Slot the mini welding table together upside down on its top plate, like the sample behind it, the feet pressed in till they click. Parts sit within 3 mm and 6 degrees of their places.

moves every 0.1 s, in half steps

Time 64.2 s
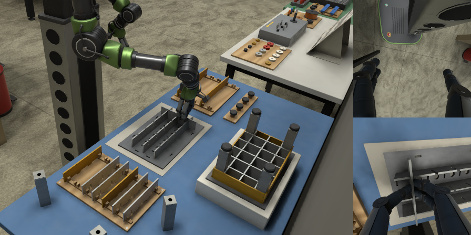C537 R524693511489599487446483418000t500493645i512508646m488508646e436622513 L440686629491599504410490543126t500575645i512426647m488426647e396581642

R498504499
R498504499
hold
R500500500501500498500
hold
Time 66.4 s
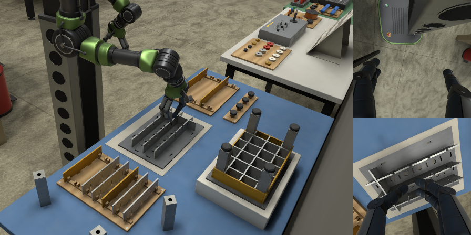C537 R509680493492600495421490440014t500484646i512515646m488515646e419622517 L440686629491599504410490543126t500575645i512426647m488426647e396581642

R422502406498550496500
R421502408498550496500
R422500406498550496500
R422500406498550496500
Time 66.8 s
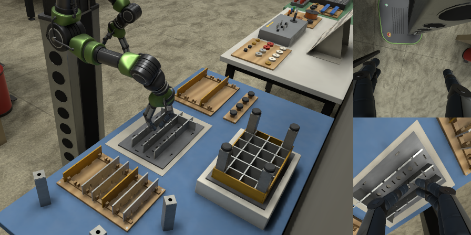C537 R496680478493600497407493464014t500484646i512515646m488515646e414621524 L440686629491599504410490543126t500575645i512426647m488426647e396581642

R422500406500550497500
R422502406500550497500
R422502406500550497500
R422502406498550499500
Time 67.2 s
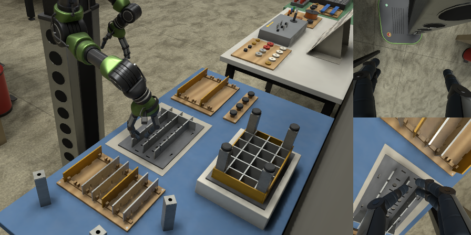C537 R484680463495600499401495491014t500484646i512515646m488515646e415620529 L440686629491599504410490543126t500575645i512426647m488426647e396581642

R422500406498550499500
R422500406497550498500
R420500405498550496500
R421502403498550496500
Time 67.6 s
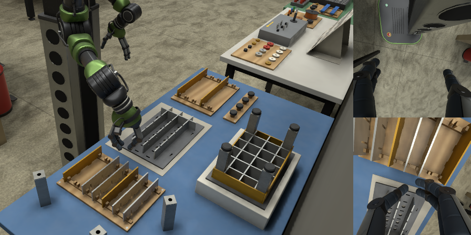C537 R471681448497600500402497519014t500484646i512515646m488515646e420621530 L440686629491599504410490543126t500575645i512426647m488426647e396581642

R421502403500548497500
R423502404500548497500
R425506408500548497500
R440526426498540499500
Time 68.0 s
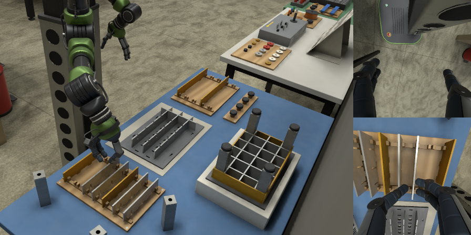C537 R459681433500600501410499544014t500484646i512515646m488515646e425622525 L440686629491599504410490543126t500575645i512426647m488426647e396581642

R456548447500528500500
R476560471499516502500
R489558488
R498540496
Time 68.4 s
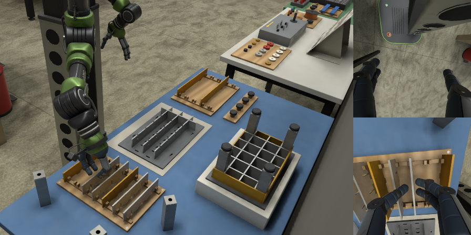C537 R453689426500600501417500556014t500484646i512515646m488515646e427622520 L440685628491599504410490543126t500575645i512426647m488426647e396581642

hold
hold
hold
hold
R499500502t500505500i500496500m500496500
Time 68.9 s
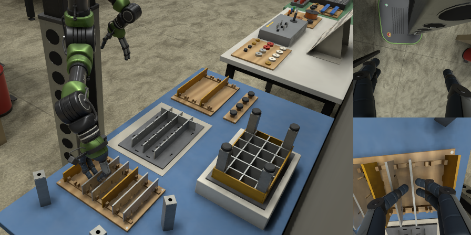C537 R453692426500600500417500556014t500484646i512515646m488515646e427622520 L440685629491599504410490543126t500575645i512426647m488426647e396581642

hold
Rt500505500i500496500m500496500
Rt500505500i500495500m500495500
Rt500505500
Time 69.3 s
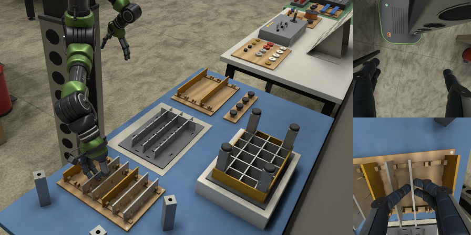C537 R453692426500600500417500556003t500490646i512510647m488510647e427622520 L440685629491599504410490543126t500575645i512426647m488426647e396581642

Rt500505500i500495500m500495500
Rt500502500i500499500m500499500
Rt500511494i500492496m500492496
Rt500521488i500484492m500484492
R500494500t500527482i500479488m500478488
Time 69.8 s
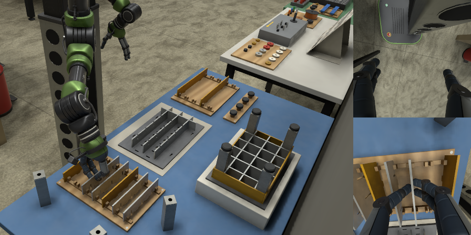C537 R453692426500600500417500556000t500493645i512509646m488508646e427622520 L440686629491599504410490543126t500575645i512426647m488426647e396581642

R500466500t500525484i500479489
R502436501
R503410502498498499500i500479489
R509404509500494500500m500478488
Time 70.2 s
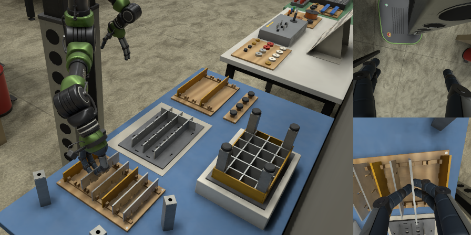C537 R453684426500600500417500556000t500494644i512508646m488508646e427622521 L440685628491599504410490543126t500575645i512426647m488426647e396581642

R525424530502482501500
R545454554502468501500
R560480571500458503500
R568492577500454503500
